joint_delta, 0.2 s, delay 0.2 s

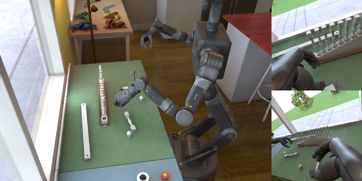R joints 1 52 16 105 111 -76 13, 372 -294 1077, -22 84 -50, 97 25 0, 24, tips 15 27 124, 24 66 125, 6 66 125, -10 40 66, -22 39 59. L joints 19 24 -15 110 17 -83 52, 496 210 929, 10 -32 -94, -92 -39 4, 39, tips 15 -20 124, 23 -74 126, 7 -74 125, -10 -40 66, -22 -39 60. Torso joints 376. Base. Camera 287 1373 1893, 9 -80 -59, -99 -10 0

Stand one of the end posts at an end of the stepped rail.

R500500500500500500500501t501499500i500500500m500500500r500500500l500500499 L524469366479329396518501t500500500i500500500m500501500r500500500l500500500 B500500500
